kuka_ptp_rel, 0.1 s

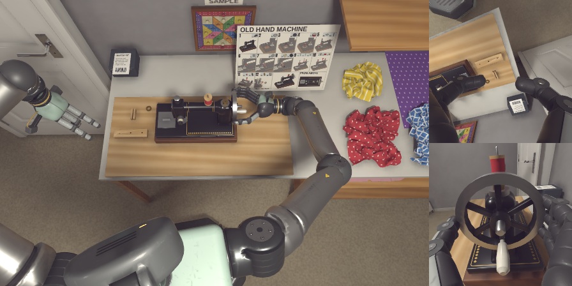R joints 52 59 -71 63 -28 77 129, 589 -301 183, 17 99 0, 99 -17 0, 114, tips 0 -66 145, 23 60 146, 0 65 147, -23 59 147. L joints 140 33 -132 95 -78 39 16, 545 267 367, -1 0 -100, 56 83 0, 38, tips 0 29 129, 23 -102 129, 0 -27 131, -23 -103 129. Torso joints 758. Base. Camera 89 -134 1199, 34 -5 -94, -18 -98 -1

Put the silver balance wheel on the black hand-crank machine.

R: PTP_REL {A1 -0.17, A2 0.04, A3 0.23, A4 0.27, A5 -0.02, A6 -0.23, A7 0.02}
R: GRIP(99.0)
